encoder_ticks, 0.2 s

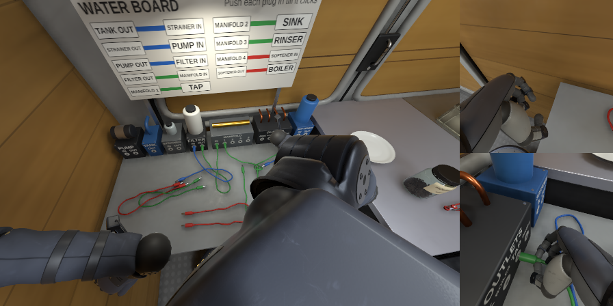R joints -35 36 27 100 5 -75 138, 247 -652 32, 45 -24 -86, -66 -74 -14, 0, tips 14 37 106, 19 55 107, 7 44 64, -9 41 57, -21 40 52. L joints 93 2 -133 131 70 -102 -125, 337 141 163, 50 -1 -87, 0 -100 1, 14, tips 18 -26 106, 17 -67 107, 6 -44 75, -10 -40 66, -21 -39 60. Torso joints 801. Base. Head -49 54. Camera 94 -53 703, 38 -44 -81, -76 -65 0
1647,2462,2350,3181,2100,1198,3618,0,14,37,106,19,55,107,7,44,64,-9,41,57,-21,40,52,3102,2075,531,3534,2841,889,621,14,18,-26,106,17,-67,107,6,-44,75,-10,-40,66,-21,-39,60,801,0,0,2048,1488,2666

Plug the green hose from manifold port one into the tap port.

1632,2454,2361,3203,2093,1203,3617,0,21,59,92,23,34,92,7,45,63,-10,42,57,-21,41,51,3102,2078,528,3535,2838,891,620,14,18,-26,106,17,-67,108,6,-44,75,-10,-40,66,-21,-39,60,801,0,0,2049,1488,2666
